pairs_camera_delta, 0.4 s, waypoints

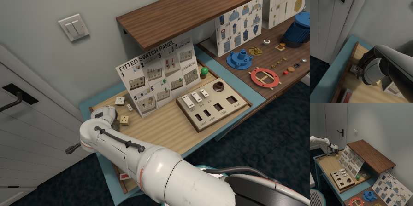R -235 128 713, 8 48 87, -42 -77 47, 16, tips 22 48 176, 34 84 178, 9 85 177, -14 57 88, -30 57 80. Base. Camera 701, -9 -51 -85

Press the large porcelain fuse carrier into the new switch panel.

position x=+0 y=-2 z=-3 rotation rx=-0.3 ry=-0.3 rz=-0.1 grip=-15 thumb thumb_x=+3 thumb_y=+30 thumb_z=-11 index index_x=-3 index_y=-17 index_z=-6 middle middle_x=-1 middle_y=-16 middle_z=-7 ring ring_x=+0 ring_y=+1 ring_z=-6 little little_x=+0 little_y=+2 little_z=-4 | base forward=+0 left=+0 turn_left=+0.0
